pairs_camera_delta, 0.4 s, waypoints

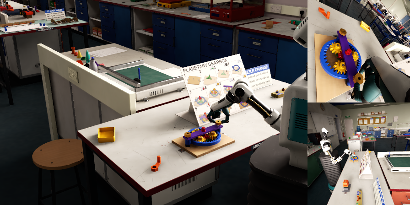R 320 105 1850, 4 91 40, -98 -4 18, 15, tips 18 25 107, 17 66 108, 6 45 63, -10 43 56, -22 41 51. Base. Camera 885, -3 -92 -38

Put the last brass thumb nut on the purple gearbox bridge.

position x=+1 y=+0 z=+1 rotation rx=+0.0 ry=+0.1 rz=-0.1 grip=+10 thumb thumb_x=-2 thumb_y=-10 thumb_z=+1 index index_x=-1 index_y=+10 index_z=+0 middle middle_x=+0 middle_y=+0 middle_z=+2 ring ring_x=+0 ring_y=+0 ring_z=+0 little little_x=+1 little_y=-1 little_z=+1 | base forward=+0 left=+0 turn_left=+0.0
